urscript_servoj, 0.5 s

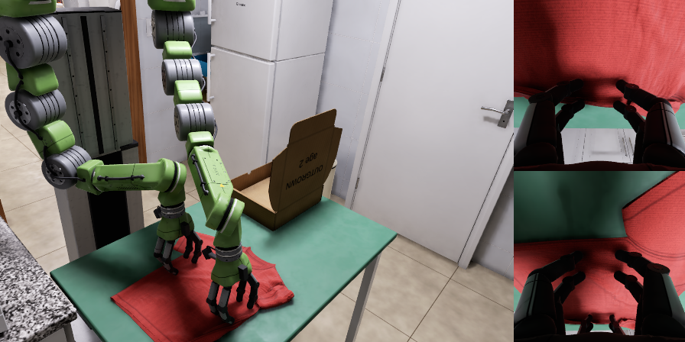R joints -25 -9 19 95 135 120 74, 433 -53 24, 16 0 -99, 0 100 0, 46, tips 18 -31 147, 18 31 147, -18 31 147, -18 -31 147. L joints -26 49 2 27 18 -82 -39, 645 -54 23, 19 1 -98, 0 100 1, 46, tips 19 31 147, 18 -31 147, -18 -31 147, -18 31 147. Torso joints 827. Base. Camera 1079 -525 747, -57 67 -48, 73 68 7
servoj([-0.4375, -0.1529, 0.3255, 1.6640, 2.3642, 2.0858, 1.2889]) # right
rq_move(162) # right
set_thumb([0.018, -0.031, 0.147]) # right
set_index([0.018, 0.031, 0.147]) # right
set_middle([-0.018, 0.031, 0.147]) # right
set_ring([-0.018, -0.031, 0.147]) # right
servoj([-0.4549, 0.8627, 0.0391, 0.4675, 0.3135, -1.4227, -0.6869]) # left
rq_move(161) # left
set_thumb([0.019, 0.031, 0.147]) # left
set_index([0.018, -0.031, 0.147]) # left
set_middle([-0.018, -0.031, 0.147]) # left
set_ring([-0.018, 0.031, 0.147]) # left
set_torso([0.827])
set_base([0.000, 0.000, 0.0000])

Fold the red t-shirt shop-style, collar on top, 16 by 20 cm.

servoj([-0.4346, -0.1417, 0.3071, 1.6463, 2.3855, 2.0492, 1.3084]) # right
servoj([-0.4534, 0.9239, -0.0206, 0.4169, 0.2902, -1.3621, -0.7054]) # left
set_thumb([0.019, 0.031, 0.146]) # left
set_index([0.018, -0.031, 0.146]) # left
set_middle([-0.018, -0.031, 0.146]) # left
set_ring([-0.018, 0.031, 0.146]) # left
